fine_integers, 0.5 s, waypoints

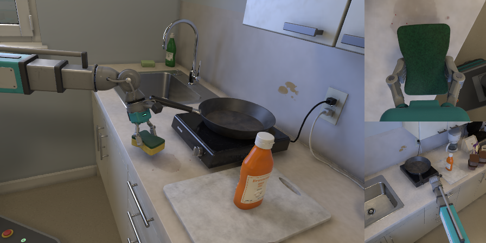R 271 -643 967, -14 -40 -90, -94 34 0, 50. Camera -381 -942 1408, 86 25 -45, 32 -94 9
27106,-64311,96717,15894,-22546,3577,5038

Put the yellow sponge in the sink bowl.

33189,-57560,96793,17961,-21176,4043,4860
